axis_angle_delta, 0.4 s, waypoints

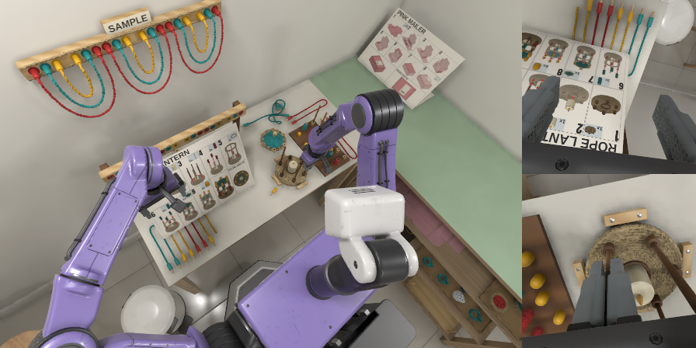R 363 -375 101, 1 0 -100, 6 100 0, 6. L 452 165 366, 0 0 -100, 0 100 0, 94. Base. Camera 121 182 1096, 30 -34 -89, -62 -78 9

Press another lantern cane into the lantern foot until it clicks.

right position: -0.1 0.0 -2.2; rotation: 0.31 0.95 0.06 0.4; gripper: 0.0
left position: 0.0 0.0 0.0
base: 0.0 0.0 0.0
